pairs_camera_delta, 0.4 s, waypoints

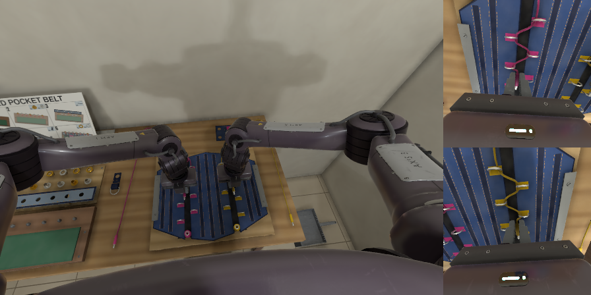R 42 140 753, 0 57 82, 99 -10 7, 8. L -140 158 739, 0 57 82, 99 -10 7, 8. Base. Camera 1590, 0 -57 -82

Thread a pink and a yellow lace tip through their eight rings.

R: position x=-33 y=-24 z=+12 rotation rx=+0.0 ry=+0.0 rz=-0.1 grip=-8 | L: position x=+27 y=-29 z=+15 rotation rx=+0.3 ry=+0.0 rz=+0.0 grip=-8 | base forward=+0 left=+0 turn_left=+0.0
